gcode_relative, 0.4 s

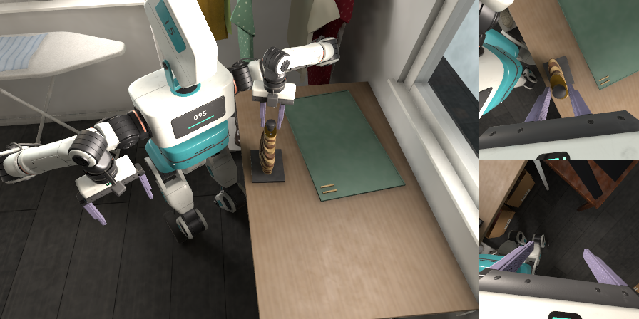R 320 -339 1092, 0 0 -100, 0 -100 0, 128. L 285 198 1059, 0 0 -100, 70 72 0, 44. Base. Camera 847 -304 1866, -50 33 -80, 57 82 -2

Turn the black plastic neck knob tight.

T2 G91 G1 X0.2 Y0.4 Z-0.1 A0.0 B0.0 C22.3 S44.2
